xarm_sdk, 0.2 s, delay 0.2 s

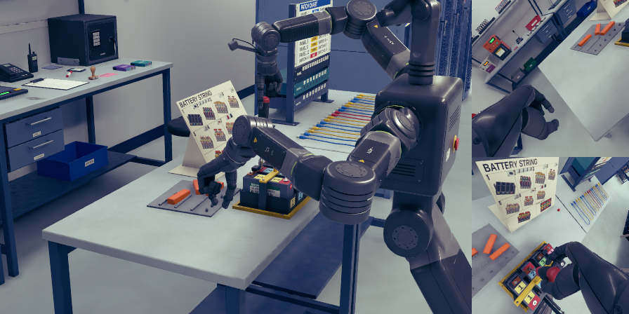R 494 -161 308, -7 31 -95, 22 -92 -31, 31, tips 15 25 124, 24 71 125, 6 71 125, -11 43 56, -22 42 51. L 366 371 201, 0 0 -100, -99 17 0, 6, tips 16 -32 124, 16 -62 126, 6 -43 74, -10 -40 66, -22 -39 59. Base. Camera -306 1658 792, 42 -85 -31, -90 -44 0
right.set_servo_cartesian([494.0, -160.6, 307.8, -161.7, 0.1, 13.3])
right.set_gripper_position(277)
right.move_thumb(15.0, 24.8, 124.4)
right.move_index(23.9, 70.9, 125.2)
right.move_middle(5.6, 71.1, 124.9)
right.move_ring(-10.5, 42.5, 55.9)
right.move_little(-22.1, 41.9, 50.9)
left.set_servo_cartesian([366.1, 371.5, 201.0, 179.9, -0.2, -99.5])
left.set_gripper_position(53)
left.move_thumb(15.5, -31.9, 124.0)
left.move_index(15.9, -62.5, 125.7)
left.move_middle(6.2, -43.3, 73.9)
left.move_ring(-9.8, -40.4, 65.6)
left.move_little(-21.6, -39.3, 59.5)
base.move(0.0, 0.0, 0.0)

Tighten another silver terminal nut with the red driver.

right.set_servo_cartesian([495.1, -157.7, 308.8, -161.6, -0.1, 66.7])
right.set_gripper_position(320)
right.move_thumb(15.0, 20.8, 124.3)
right.move_index(23.8, 72.6, 125.1)
right.move_middle(5.6, 72.6, 124.8)
right.move_ring(-10.5, 40.5, 57.9)
right.move_little(-22.1, 40.9, 51.9)
left.set_servo_cartesian([366.1, 371.4, 201.0, 179.9, -0.2, -99.5])
left.set_gripper_position(55)
left.move_thumb(15.4, -31.7, 124.0)
left.move_index(15.8, -62.4, 125.7)
left.move_middle(6.1, -43.3, 74.0)
left.move_little(-21.1, -39.4, 58.8)
base.move(0.1, 0.1, 0.0)
